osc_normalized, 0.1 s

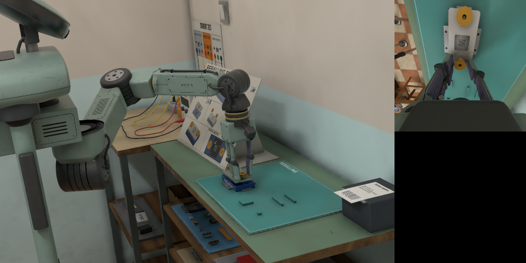R 655 52 60, 0 0 -100, 100 8 0, 33. Camera 111 -1446 638, 26 92 -27, 95 -30 -11

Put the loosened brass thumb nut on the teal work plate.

[0.000, 0.000, 0.000, -0.001, 0.000, -0.338, 0.46]
